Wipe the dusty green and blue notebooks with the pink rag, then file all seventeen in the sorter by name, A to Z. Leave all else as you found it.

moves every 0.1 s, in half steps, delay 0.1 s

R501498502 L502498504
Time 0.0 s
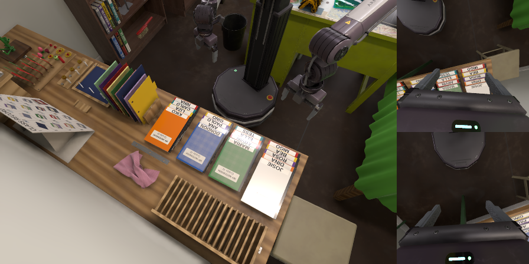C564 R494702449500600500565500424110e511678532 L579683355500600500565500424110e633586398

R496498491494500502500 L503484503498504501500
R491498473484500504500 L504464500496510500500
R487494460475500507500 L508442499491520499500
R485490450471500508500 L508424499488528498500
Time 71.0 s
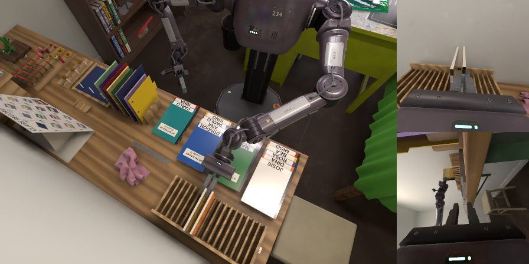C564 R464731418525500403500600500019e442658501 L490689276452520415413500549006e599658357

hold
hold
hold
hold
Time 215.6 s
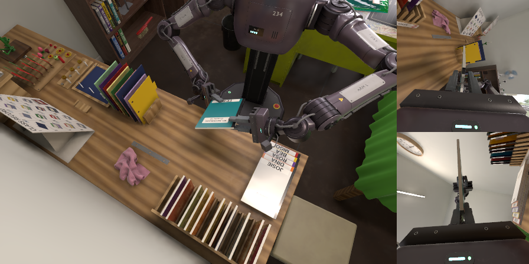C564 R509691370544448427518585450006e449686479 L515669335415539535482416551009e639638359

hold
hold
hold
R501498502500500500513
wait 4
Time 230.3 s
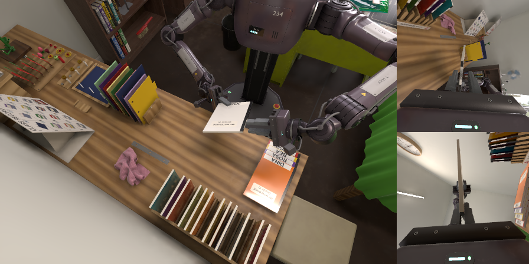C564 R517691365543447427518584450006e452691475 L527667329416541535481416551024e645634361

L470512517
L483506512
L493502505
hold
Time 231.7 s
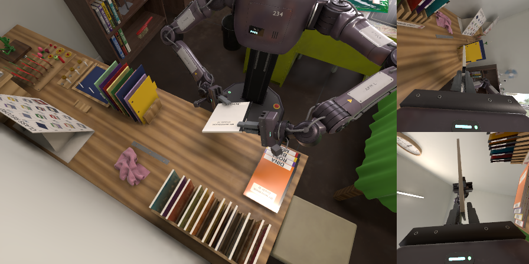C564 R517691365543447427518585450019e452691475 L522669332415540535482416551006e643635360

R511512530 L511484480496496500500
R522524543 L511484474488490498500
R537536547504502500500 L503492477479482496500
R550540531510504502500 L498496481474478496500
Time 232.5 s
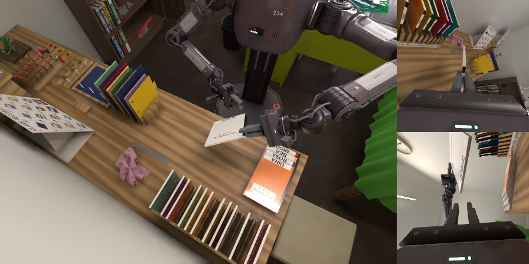C564 R534704371540458418513591460019e460699476 L522667322413549503465434566006e648631364

R573540471522510506500e543538464 L497496484473478494500e502486504
R571540472522510506500 L497494484473478494500e499484503
R571540472522508506500 L497496484472478497500e496492500
R570540470521508504500 L497496484472478497500e493492499
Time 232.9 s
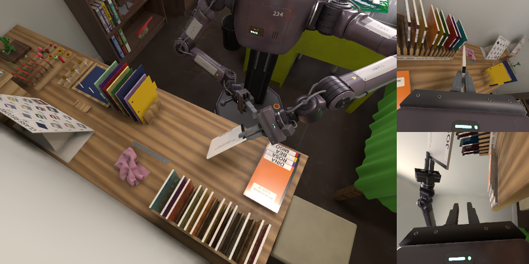C564 R550713364535474410507597475019e471707468 L522667318417550477450450571006e649628365

R570540470521510504500 L499494483474478496500
R571540472522510506500 L499494483472478497500
R569538473522508506500 L499494483472478497500
R562534476519508505500 L497494484473478494500
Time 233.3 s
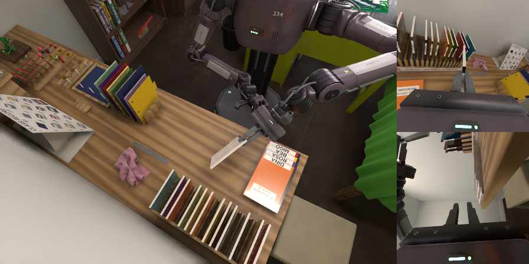C564 R566723357530490405502600490019e487714463 L522666313424545453437467570006e647627364

R545526483514506503500 L497494484473478494500
R527516491510504502500 L500492485472478497500
L498492486472478497500
R501500502 L498492486472478495500
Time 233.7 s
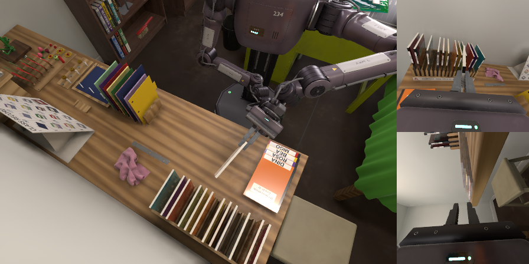C564 R575728353526500403500600500019e495716461 L522665309436536432424484563006e641625361

L500492485472478495500
L502492488477480497500
L501492493482484499500
L499494498488490498500
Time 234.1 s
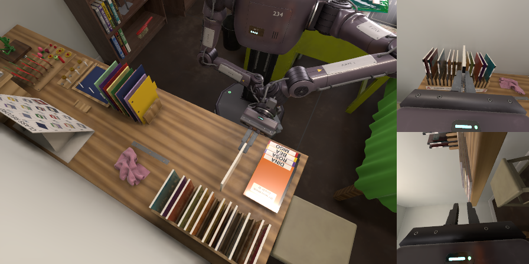C564 R575728353526500403500600500019e495716461 L522664306449524417415497552006e634625359

L498496501
L499496503498500501500
hold
hold
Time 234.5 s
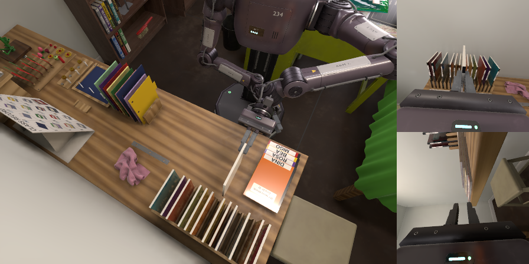C564 R575728353526500403500600500019e495716461 L522664305451521415413499550006e633625359

L487498484497500499500
L473500462e465492493
R498498501 L454504439498500501500
L445502421
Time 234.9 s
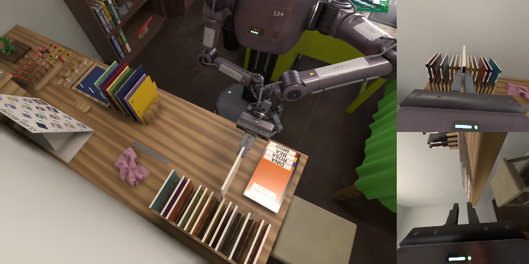C564 R575728353526500403500600500019e495716461 L518664299452520415413500550006e626624358

L443506418
L447510422496500502500
L456520436
L465530448
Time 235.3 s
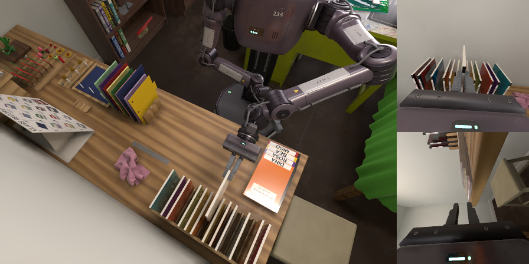C564 R575728353526500403500600500019e495716461 L506667281452519415413500549006e612628356

L472538455
L478544464498502501500
L487552479
L496556495e472526501
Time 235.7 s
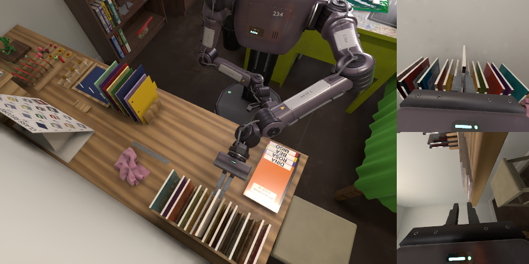C564 R575728353526500403500600500019e495716461 L500677271451519415413500550006e603635355

L500552500e477524501
L500548500500498500510
L500538500502498499504
L500522500
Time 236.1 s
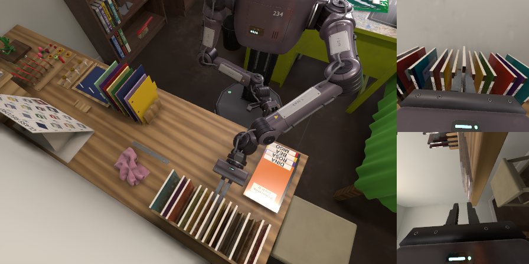C564 R575728353526500403500600500019e495716461 L500687270451519415413500550006e600639355

L500508500
hold
hold
hold
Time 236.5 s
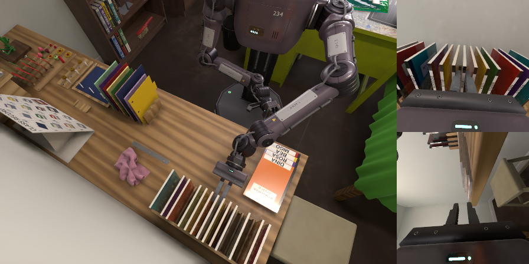C564 R575728353526500403500600500019e495716461 L500690270452520415413500549010e599641356

hold
hold
hold
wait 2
L510494518
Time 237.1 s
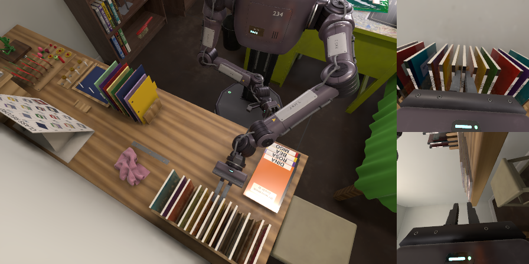C564 R575728353526500403500600500019e495716461 L500690270452520415413500549010e599640356

L519490533502502499514
L534490544504502500500
L546496552509502501500
L557514543519504498500
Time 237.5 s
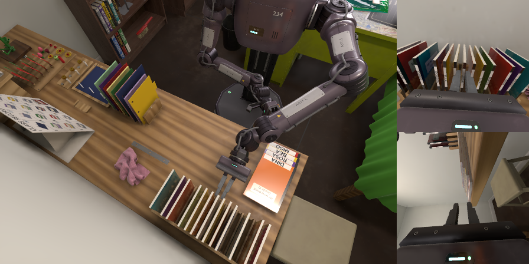C564 R575728353526500403500600500019e495716461 L505689277451522416414499550024e610636354

L563532532528506499500
L567542524532506499500
L568546523532508499500
L569546525534508499500
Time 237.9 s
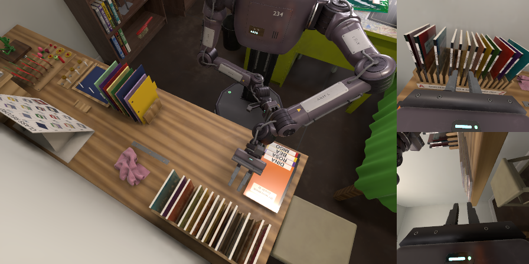C564 R575728353526500403500600500019e495716461 L519696284447539424416489553024e626635355

L569544525534508499500e558494514
L567540526532508499500e555496516
L567542526532508499500
L567544526534508499500
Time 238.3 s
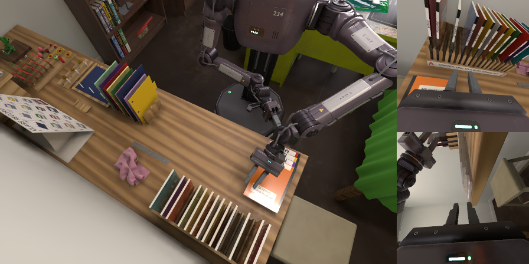C564 R575728353526500403500600500019e495716461 L535706289443556440419475553024e640635359

L565540525532506497500
L552530519525506498500
L535520516517504499500
L517510510508502499500
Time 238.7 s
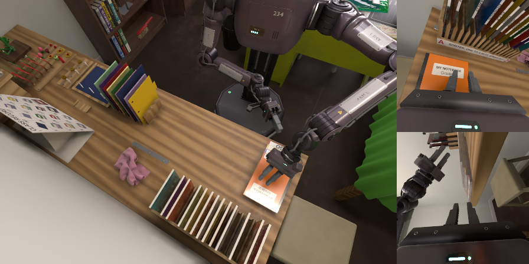C564 R575728353526500403500600500019e495716461 L548714293441568456421465551024e647636362

L504502505
hold
hold
R502500495 L501528502
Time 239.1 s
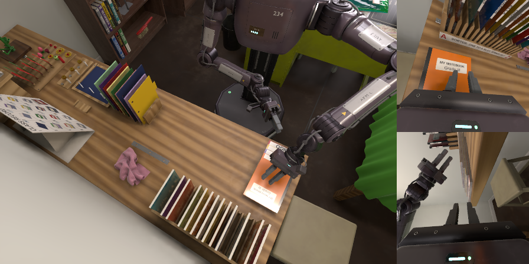C564 R575728353526500403500600500019e495716461 L549715294441569458421464550024e647636362

R506500484 L503554503
R510500472 L504550505
R512502467 L501526506
R510500472 L504508516
